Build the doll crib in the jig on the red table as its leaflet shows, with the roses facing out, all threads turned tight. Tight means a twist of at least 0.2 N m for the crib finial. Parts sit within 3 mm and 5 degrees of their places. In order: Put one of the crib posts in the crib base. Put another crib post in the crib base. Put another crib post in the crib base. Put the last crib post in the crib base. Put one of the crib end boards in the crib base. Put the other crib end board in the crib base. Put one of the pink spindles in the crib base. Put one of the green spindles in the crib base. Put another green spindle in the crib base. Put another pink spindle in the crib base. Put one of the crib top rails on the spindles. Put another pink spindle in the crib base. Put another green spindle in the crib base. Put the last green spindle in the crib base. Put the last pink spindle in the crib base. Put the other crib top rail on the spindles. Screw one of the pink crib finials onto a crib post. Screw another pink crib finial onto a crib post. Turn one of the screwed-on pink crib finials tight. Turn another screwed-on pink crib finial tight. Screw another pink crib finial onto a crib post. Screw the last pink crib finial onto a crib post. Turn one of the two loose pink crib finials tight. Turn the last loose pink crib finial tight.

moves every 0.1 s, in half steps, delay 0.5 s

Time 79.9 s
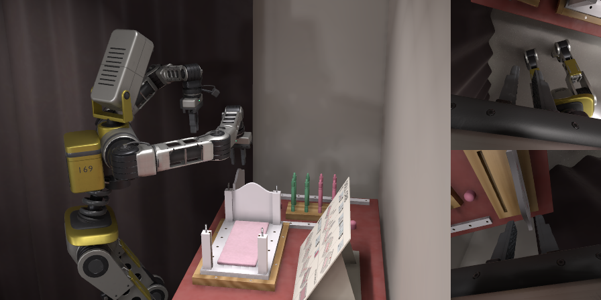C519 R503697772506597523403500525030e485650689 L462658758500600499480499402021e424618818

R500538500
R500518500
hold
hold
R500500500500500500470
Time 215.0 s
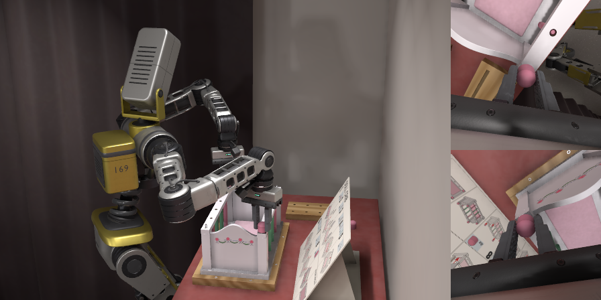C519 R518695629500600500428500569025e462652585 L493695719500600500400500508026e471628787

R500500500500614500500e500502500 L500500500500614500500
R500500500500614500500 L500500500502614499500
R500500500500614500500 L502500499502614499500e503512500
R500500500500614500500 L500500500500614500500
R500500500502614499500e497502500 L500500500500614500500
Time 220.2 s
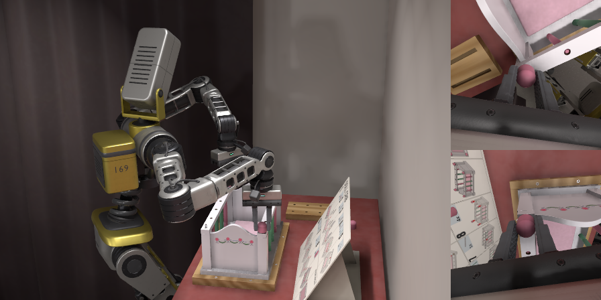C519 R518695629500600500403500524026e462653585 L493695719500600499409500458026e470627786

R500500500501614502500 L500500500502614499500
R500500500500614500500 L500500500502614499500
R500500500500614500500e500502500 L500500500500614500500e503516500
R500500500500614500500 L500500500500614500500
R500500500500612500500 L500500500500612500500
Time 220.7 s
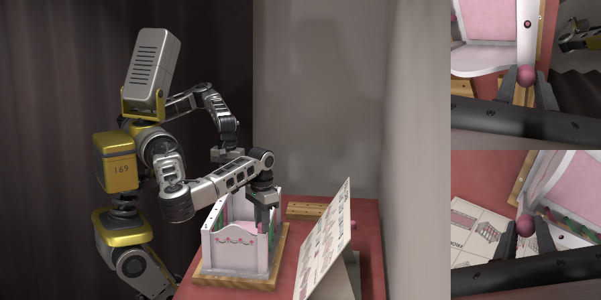C519 R518695629500600500472500596026e462652585 L493695719500600500418500557026e472632787

R500500500500612500500 L500500500502612499500e503512497
R500500500500614500500 L500500500502614499500
R500500500500614500500e501506502 L502500499502614499500
R500500500500614500500 L500500500502598499510
R500500500500614500500 L500500500502520499500
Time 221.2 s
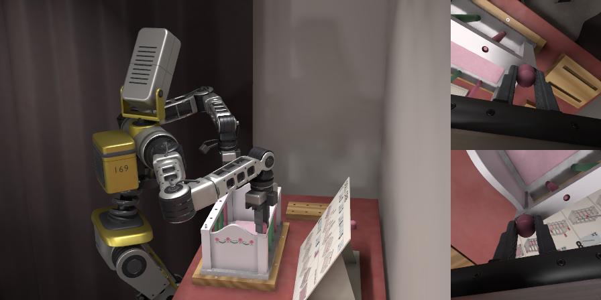C519 R518695629500600500569500572026e462652585 L493695719500600499508501600026e472637788

R500500500500598500510 L500500500500438500500e499490498
R500500500500520500500 L500500500500396500500
R500500500500436500500 L500500500498386501500e497482497
R500500500500396500500 L500500500498386501500
R500500500500388500500 L500500500500386500500
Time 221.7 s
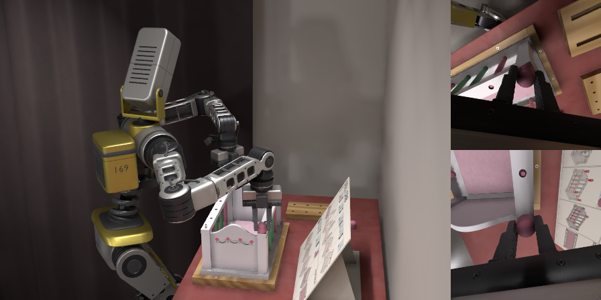C519 R518695629500600500597500476026e462652585 L493695719500600499584500554036e473639788

R500500500500386500500e500504500 L500500500500386500500e499486496
R500500500500386500500 L500500500500388500500
R500500500500386500500 L500500500498388501500e496478498
R500500500500386500500 L500500500498386501500
R500500500500386500500e500504500 L500500500500386500500
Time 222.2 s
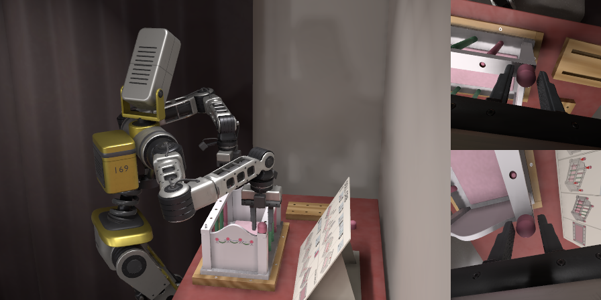C519 R518695629500600500600500500036e462651585 L493695719500600499505501600036e472635788

R500500500500388500500 L500500500500386500500
R500500500500388500500 L500500500500388500500
R501500502502386499500e500504500 L500498500500388500500e495476497
R501500502502386499500 L500500500500386500500
R500500500500388500500 L500500500499386498500
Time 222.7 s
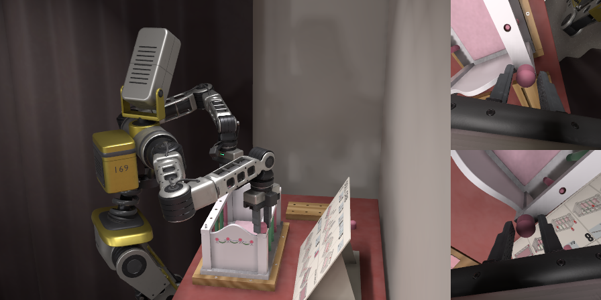C519 R518695629500600500550500587036e462652585 L493695719500600499416500554036e471630787

R499500498500388500500 L500500500497386500500e493476495
R500500500500386500500e500504500 L500500500498388501500
R500500500500386500500 L500500500498388501500
R500500500500386500500 L500500500500386500500e492474491
R500500500500386500500 L500500500500386500500
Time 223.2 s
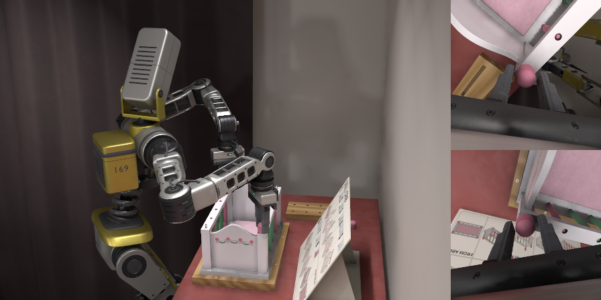C519 R518695630500600500450500587036e462652585 L493695719500600500411500455036e470626786

R500500500500394500500e500506500 L500500500500394500500e491472486
R500500500500434500500 L500500500500434500500
R500500500502476499500 L500498500499476498500
R500500500500496500500
R500500500 L500500500
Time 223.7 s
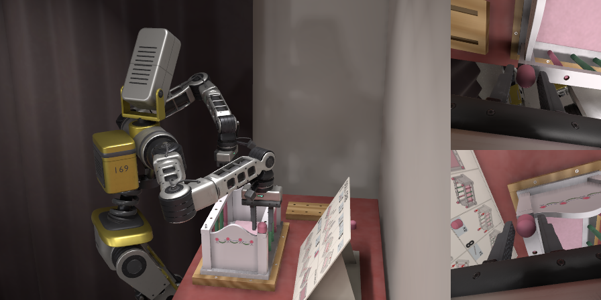C519 R518695630500600500400500500036e462652585 L493695719500600500494500400036e468619783

R500500500500494500500 L500500500500508500464
R500500500500454500500 L500500500501546502500
R500500500500428500464 L500500500501588502500
R500500500500484500500 L500500500500610500500e509526511
R500500500500564500500e500504500 L500500500500614500500
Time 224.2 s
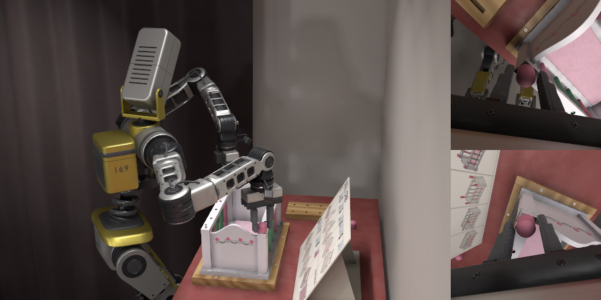C519 R518695630500600500408500461036e462653585 L493695719501600500534499406036e467616782

R500500500500606500500 L500500500500614500500
R500500500500614500500 L500500500502612499500
R500500500500612500500 L500500500502612499500e507520505
R500500500500612500500e500502500 L500500500502614499500
R500500500500614500500 L500500500502614499500
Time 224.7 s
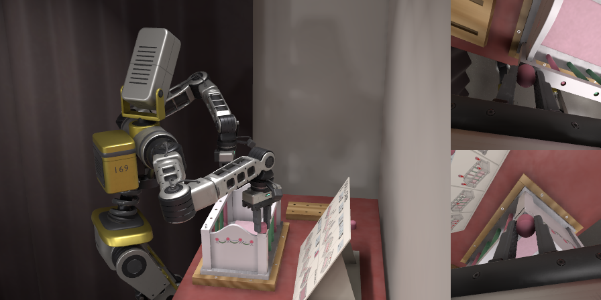C519 R518695629500600500417500445025e462653585 L493695719500600499471499404026e469622785

R500500500500614500500 L500500500502614499500e504516502
R500500500500614500500 L500500500502614499500
R500500500500614500500e500502500 L500500500502614499500
R500500500500614500500 L500500500502614499500
R500500500500612500500 L500500500502612499500e503514503
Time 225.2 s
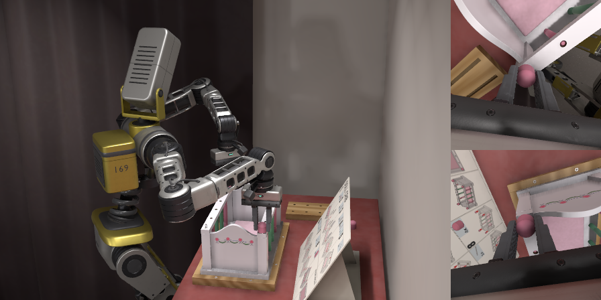C519 R518695629500600500410500543025e462652585 L493695719500600499403500477026e471628787

R500500500500612500500 L500500500502612499500
R500500500500614500500e501504502 L500500500502614499500
R500500500500614500500 L500500500500614500500
R500500500500614500500 L502500499500614500500e501510502
R500500500500614500500 L502500499502614499500
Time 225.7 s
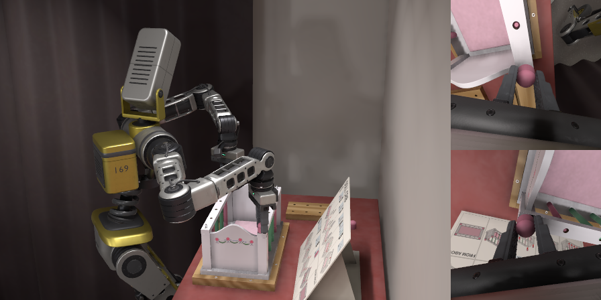C519 R518695629500600500493500600025e462652585 L493695719500600500432500573026e472633788

R500500500500614500500 L502502499502612499500
R500500500500612500500 L502502499502612499500
R500500500502612499500e500502500 L502502499500598500510e501508502
R501500502502614499500 L502500499500522500500
R500500500500598500510 L500500500500438500500
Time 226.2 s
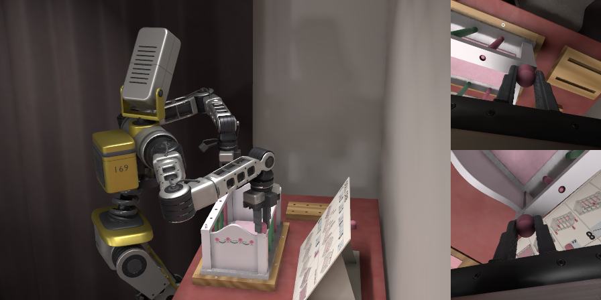C519 R518695629500600500583500556025e462652585 L493695719500600499529501596026e472637788

R500500500500520500500 L500500500500394500500
R500500500500438500500e500506500 L500502500500386500500e497482500
R500500500500396500500 L500500500500386500500
R500500500500386500500 L500500500500388500500
R500500500500386500500 L498500501500388500500
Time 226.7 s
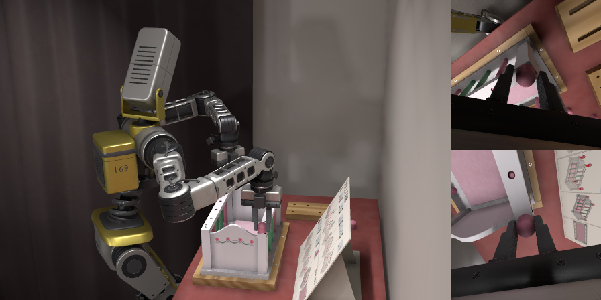C519 R518695629500600500591500458025e462651585 L493695719500600499577501564036e473638788

R500500500500388500500e500504500 L500500500500386500500e497482497
R500498500500388500500 L500500500500386500500
R500498500500386500500 L500500500500386500500
R500500500500386500500e500504500 L500500500497386500500e496482498
R500500500500386500500 L500500500497388500500
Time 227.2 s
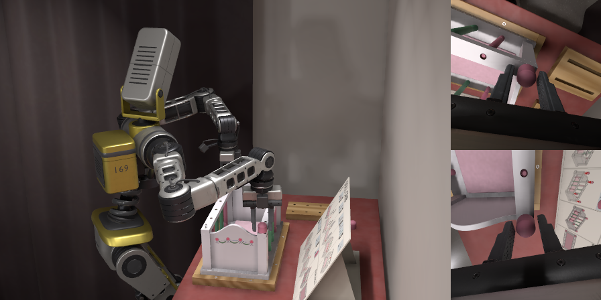C519 R518695629500600500598500521035e462651585 L493696719500600500485500599036e472635788

R500500500502386499500 L500500500500388500500
R501500502502386499500 L500500500500386500500e496478493
R500500500500388500500e500506500 L500498500500386500500
R500500500499388498500 L500500500498388501500
R500500500500386500500 L500500500498388501500e495478494
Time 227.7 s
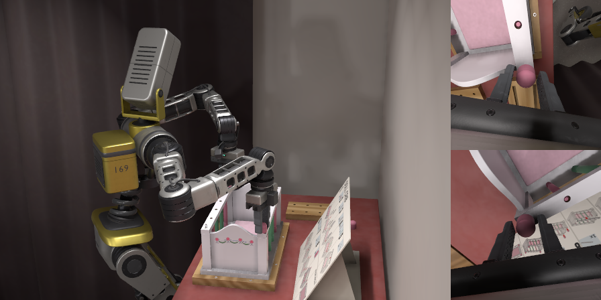C519 R518695629500600500531500595035e462652585 L493695719501600499407501536036e471630787

R500500500500386500500 L500500500498386501500
R500500500500388500500e500504500 L500498500500386500500
R500500500500388500500 L500500500500386500500e493474488
R500500500500386500500 L500500500499386498500
R500500500500386500500 L500500500500402500464
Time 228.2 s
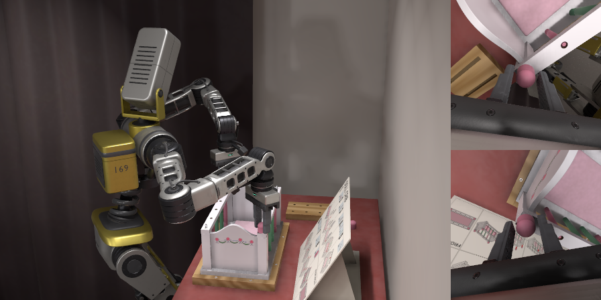C519 R518695630500600500433500575035e462652585 L493696719500600500422500438036e470625785

R500500500500386500500 L500500500500478500500e497494497
R500500500500402500464 L500500500500556500500
R500500500500474500500 L500500500500596500500
R500500500500552500500e500504500 L500500500500606500500e507524512
R500500500500590500500 L500500500500606500500
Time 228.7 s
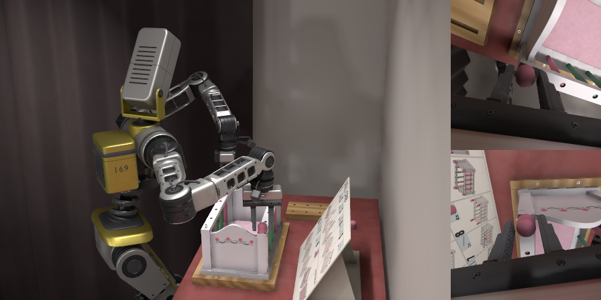C519 R518695629500600500402500480035e462652585 L493695719501600500514500401036e468618783

R500500500500598500500 L500500500500606500500
R500500500500600500500 L500500500500604500500e505520506
R500500500500600500500 L500500500500604500500
R500500500500598500500e500504500 L500500500502604499500
R500500500500598500500 L500500500502606499500
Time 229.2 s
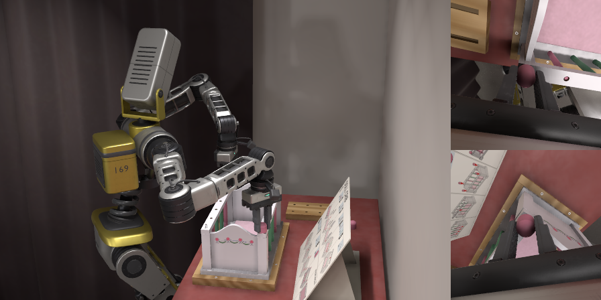C519 R518695629500600500410500457026e462653585 L493695719500600500457500410026e470623785

R500500500500600500500 L500500500502608499500e504516502
R500500500500600500500 L500500500502600499500
R500502500500598500500e501504502 L500500500502564499500
R500502500500592500500
R500502500500562500500 L500502500500504500500
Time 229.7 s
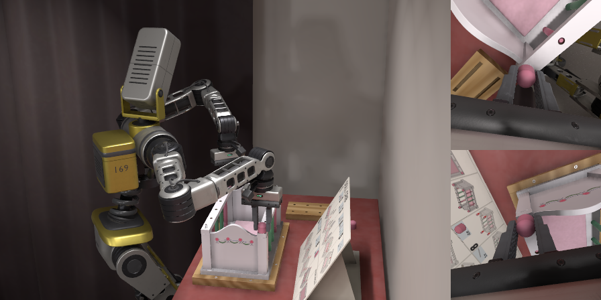C519 R518695629500600500411500545026e462652585 L493695719500600499402500483026e471629787

hold
hold
hold
R500500500500540500500 L500502500500540500500
R500500500500572500500 L500502500500572500500
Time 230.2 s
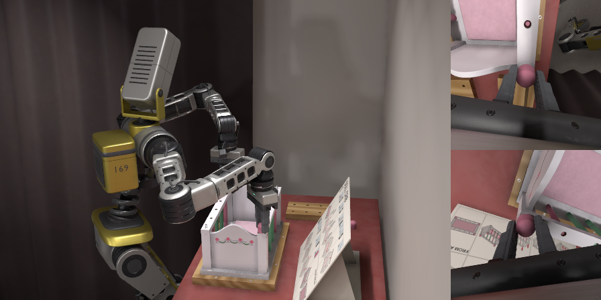C519 R518695629500600500475500597027e462652585 L493695719500600500408500539026e471631787

R500500500500556500500 L500502500500558500500e500504500
hold
hold
hold
R500500500500522500500 L500500500500520500500
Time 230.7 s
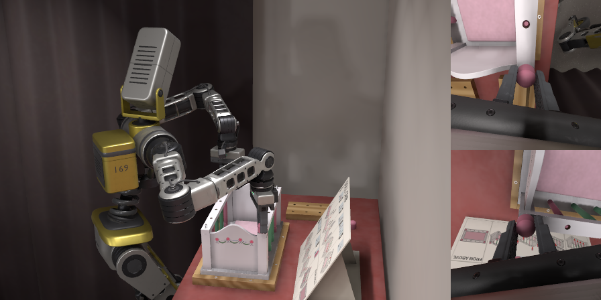C519 R518695629500600500498500600027e462652585 L493695719500600500416500555027e472633788

R500500500500542500500 L500500500500540500500
R500500500500550500500 L500500500500548500500
R500500500500550500500 L500500500500548500500
R500500500500548500500 L500500500502546499500
R500500500500548500500 L502500499500548497500
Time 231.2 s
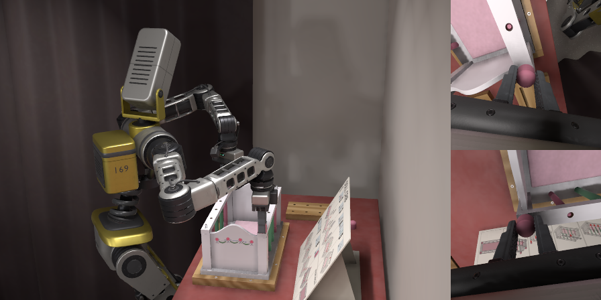C519 R518695629500600500515500599025e462652585 L493695719500600500428500569026e472633787

R500500500500548500500e501506502 L500500500500550500500
R500500500500548500500 L500500500500550500500
R502500499500548500500 L500500500500548500500
R500500500500548500500 L500500500500548500500e500502500
R500500500500548500500 L502500499500546500500
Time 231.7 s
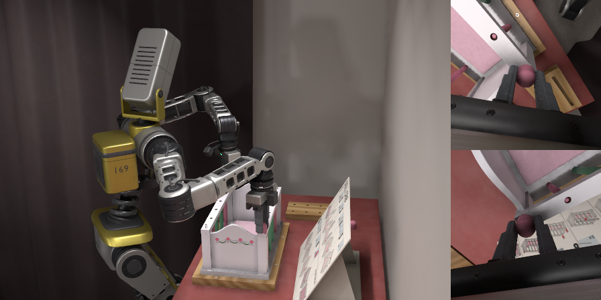C519 R518695629500600500555500583026e462651585 L493695719500600500462500593027e472635788

R500500500500546500500 L502500499500546500500
R500500500501530502500 L500500500500530500500
hold
hold
R500500500499500498513 L500500500500502500513
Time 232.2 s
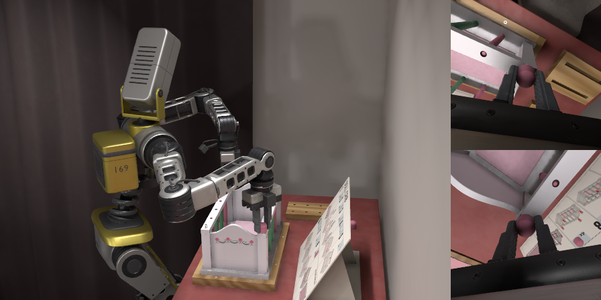C519 R518695630500600500585500552027e462652585 L493695719500600500505500600027e472636788

hold
hold
hold
hold
hold
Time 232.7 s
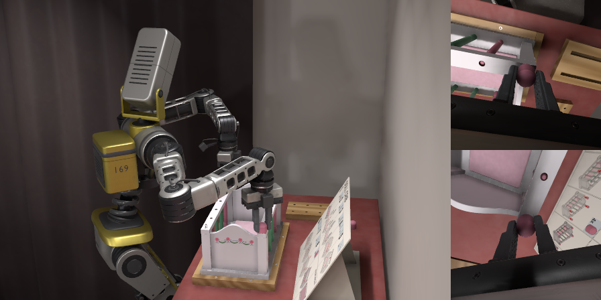C519 R518695629500600500593500536026e462652585 L493695719500600500522500597027e472637788

R500498500 L500498500
R500484500 L500486500
R503468503500498500507 L503470503500498500500
R517448520500492500500 L512452524500492500500
R532438541500484500500 L526442546500486500500
R548454564500476500500 L537448569500478500500e473476543
R560478578500470500500 L545460582500474500500e470480546
R566496585500466500500 L549470589501472502500e470488546
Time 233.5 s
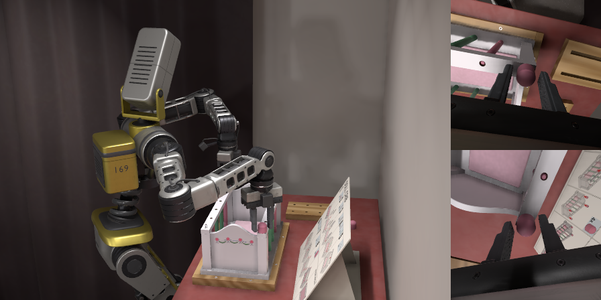C519 R518693629500600500593500536041e463652585 L493693719500600500523500597039e472635788

R566508585500466500500 L552476590500472500500e472496542
R566516585500468500500 L550480591500470500500e477496532
R567522583502468499500 L551482593500470500500
R567528583502468499500e570492564 L551484593501472502500
R565534581502468499500e565496568 L551488593503472500500
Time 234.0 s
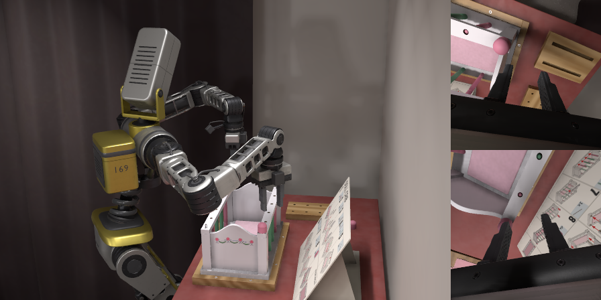C519 R529682644500600500584500554046e486647594 L502681735500600499506501600039e465630799

R562536581502468499500e559496573 L551488593502470499500
R561542579500468497500e554504577 L550488591502470499500e497504505
R563544578500470497500 L549490587500472500500e502498499
R560550575502470499500 L546492579500476500500
R558560569500472500500 L533498558502482499500
